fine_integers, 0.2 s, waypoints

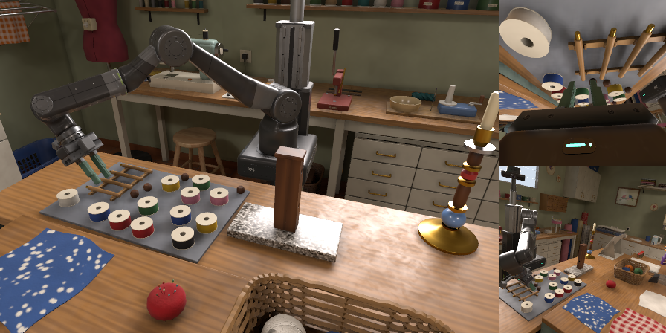R 538 -409 73, 4 57 -82, -100 8 0, 28. Base. Camera 1212 255 570, -84 -27 -48, -31 95 0
53791,-40887,7304,-17912,19323,5666,2814,0,0,0

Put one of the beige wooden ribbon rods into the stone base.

53812,-40901,5901,-17909,19322,5671,2814,1,-2,0
